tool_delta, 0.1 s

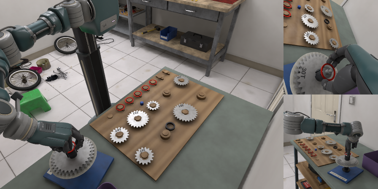R -252 504 322, 3 100 0, 96 -3 28, 36, tips 15 22 124, 24 74 125, 7 73 125, -10 42 56, -22 41 51. Base. Camera 653, -2 67 74, 100 4 0

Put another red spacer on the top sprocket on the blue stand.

R500499500500500501486t501512497i499494499m500494499r500500500l500500500 B500500500
